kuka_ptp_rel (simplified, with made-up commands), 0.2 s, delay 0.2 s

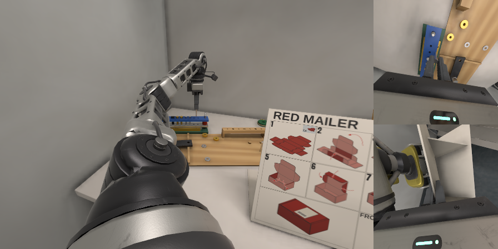R joints 130 50 -117 126 -31 74 -25, 242 -111 174, -46 35 -81, 87 0 -49, 3. L joints 64 86 -35 54 -109 112 -53, 294 693 153, 1 -1 -100, -28 -96 1, 10. Torso joints 325. Base. Head 74 29. Camera 66 87 405, 25 84 -48, 96 -28 0

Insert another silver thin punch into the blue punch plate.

R: GRIP(0.0)
L: PTP_REL {A1 0.25, A2 -0.19, A3 0.01, A4 -0.36, A5 -0.38, A6 -0.01, A7 -0.27}
L: GRIP(0.0)
